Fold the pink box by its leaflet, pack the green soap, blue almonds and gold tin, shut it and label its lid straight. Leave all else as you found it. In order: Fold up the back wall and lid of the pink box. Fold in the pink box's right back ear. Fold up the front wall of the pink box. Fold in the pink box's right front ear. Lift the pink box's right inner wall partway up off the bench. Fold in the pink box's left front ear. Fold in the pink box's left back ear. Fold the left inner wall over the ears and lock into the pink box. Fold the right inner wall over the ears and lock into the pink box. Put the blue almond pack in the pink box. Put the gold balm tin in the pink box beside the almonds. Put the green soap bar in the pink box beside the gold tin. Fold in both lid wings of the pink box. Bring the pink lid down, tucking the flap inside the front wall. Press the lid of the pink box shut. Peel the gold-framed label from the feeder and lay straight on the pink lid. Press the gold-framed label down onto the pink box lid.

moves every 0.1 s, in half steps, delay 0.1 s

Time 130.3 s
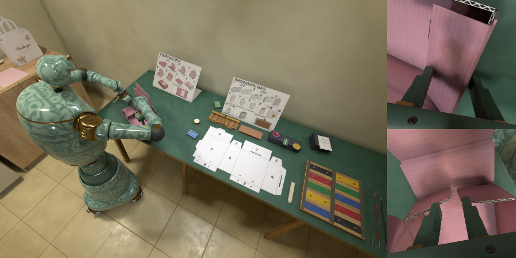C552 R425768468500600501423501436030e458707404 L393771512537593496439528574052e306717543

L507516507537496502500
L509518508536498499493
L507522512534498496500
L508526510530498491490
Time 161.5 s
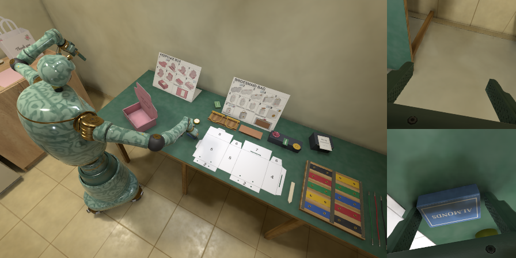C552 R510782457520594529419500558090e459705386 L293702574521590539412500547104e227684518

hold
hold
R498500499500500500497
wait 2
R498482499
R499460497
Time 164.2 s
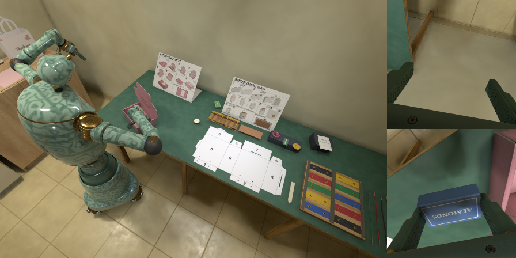C552 R436758449522595520431501572074e459696375 L293702574521590539412499547104e227684518

R420508572507504493500
R420506572508504495500
R421506571506506499500
R425506566
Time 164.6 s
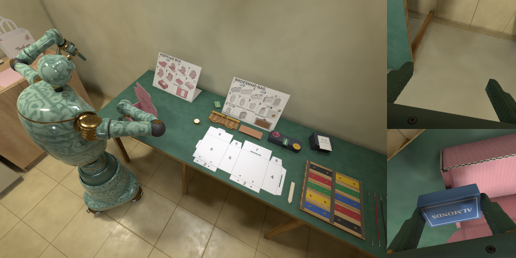C552 R419760465527594523433501575074e459701407 L293702574521590539412499547104e227684518

R444504550502502501500
R464502529502502501500
R482500513
hold
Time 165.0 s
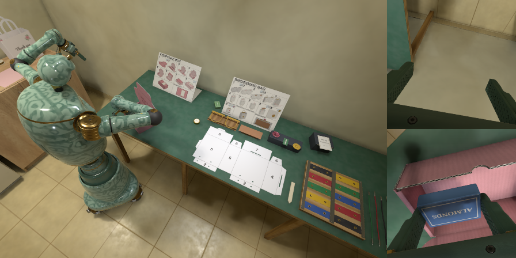C552 R406761476528593523436500577074e453702427 L293702574521590539412500547104e227684518

hold
hold
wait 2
R502510501
R503526502
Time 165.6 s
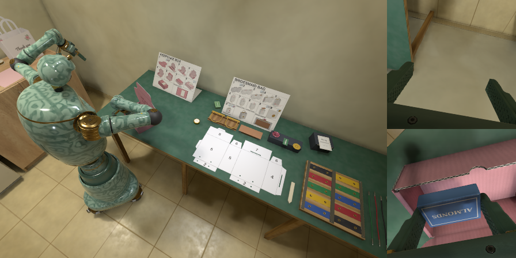C552 R405761477527593523436500576074e453702428 L293702574521590539412500547104e227684517

R507546504
R507560507500502500500
R506566506
R503562502500500500496
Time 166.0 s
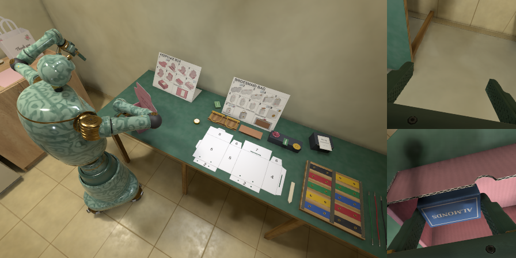C552 R407771478528593523436500577074e451709426 L293702574521590539412500547104e227684517

R502544501500500500508
R500526500502500501510
R500512500502500501509
hold
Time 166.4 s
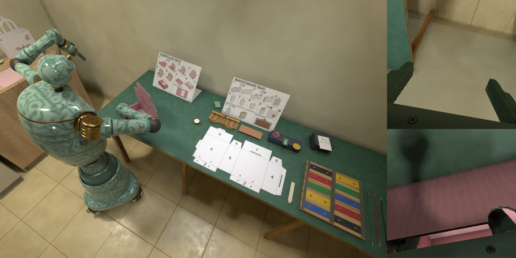C552 R407781479527593523436500577074e450716424 L293702574521590539412500547104e227684517

hold
hold
hold
hold
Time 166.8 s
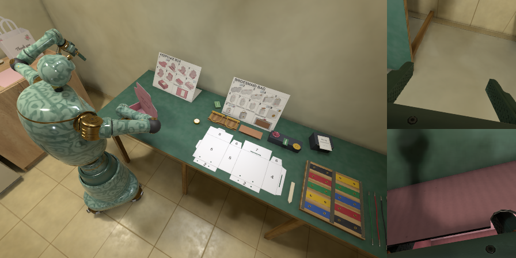C552 R407782478527593523436500577083e450716424 L293702574521590539412500547104e227684517

hold
R494484494
R489462491
R486434489
R488414485
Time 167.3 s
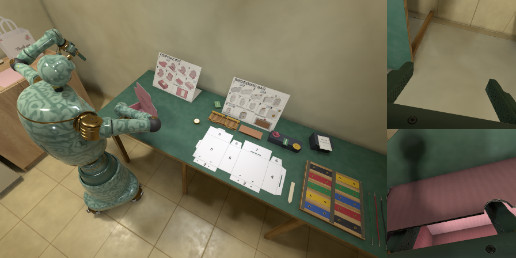C552 R406776477527593523436499577083e450714425 L293702574521590539412500547104e227684517

R503416476499500497500
R523432465
R549458450502500497500
R572480437500502496500
